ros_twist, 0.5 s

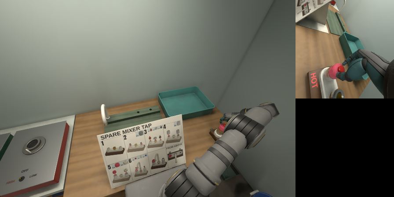R 298 -444 140, 0 0 -100, 82 57 0, 16, tips 13 20 105, 13 60 105, 5 36 56. Base. Camera 18 132 761, 70 -22 -68, -30 -95 0

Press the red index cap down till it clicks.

twist: {linear: {x: -0.002, y: -0.002, z: 0.018}, angular: {x: 0.00, y: 0.00, z: 0.00}}
gripper: {position: 0.015}
thumb: {thumb_x: 0.000, thumb_y: 0.000, thumb_z: 0.000}
index: {index_x: 0.002, index_y: 0.000, index_z: 0.000}
middle: {middle_x: 0.000, middle_y: 0.001, middle_z: 0.007}
cmd_vel: {linear: {x: 0.000, y: 0.000}, angular: {z: 0.000}}
